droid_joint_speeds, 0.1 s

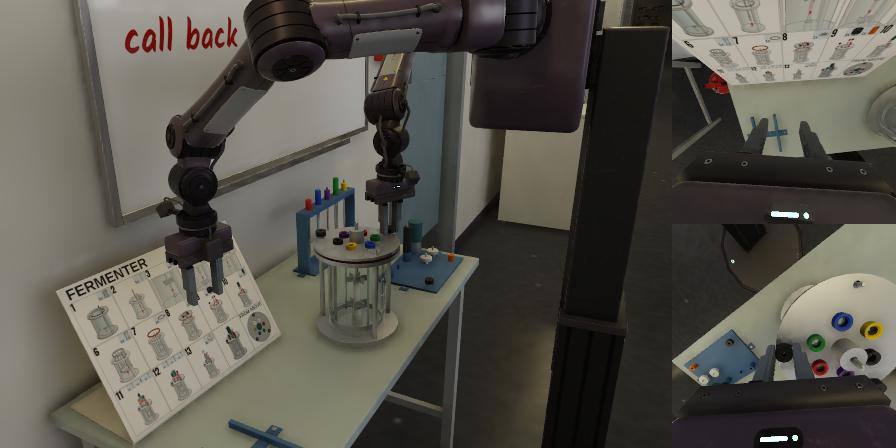R joints 93 20 -131 113 -51 -13 -148, 337 -91 240, 0 -1 -100, 55 83 0, 23. L joints 88 43 -124 71 -55 9 -76, 537 349 239, 0 0 -100, -29 -96 0, 44. Torso joints 941. Base. Camera -51 1050 691, 39 -85 -34, -91 -41 -2

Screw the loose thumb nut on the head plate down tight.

[-0.28, 0.21, 0.33, -0.03, -0.30, -0.15, 1.95, 1.00, 0.00, 0.00, 0.00, 0.00, 0.00, 0.00, 0.00, 0.60, 0.000, 0.000, 0.000, 0.00]
